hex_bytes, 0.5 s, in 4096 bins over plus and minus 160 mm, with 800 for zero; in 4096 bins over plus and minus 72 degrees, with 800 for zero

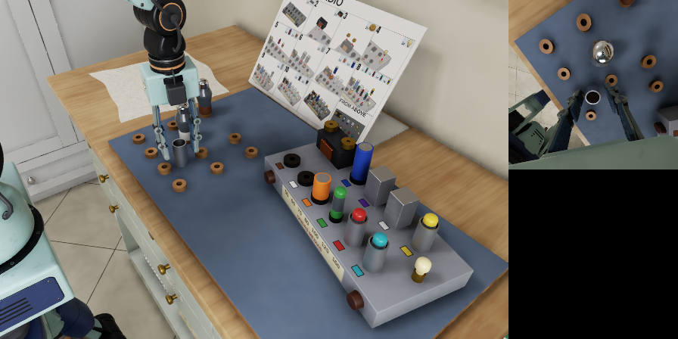R -157 534 690, 0 100 0, 92 0 40, 50. Base. Camera 600, 0 66 75, 100 0 0

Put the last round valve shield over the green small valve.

7FF801808800800800EC1800800800
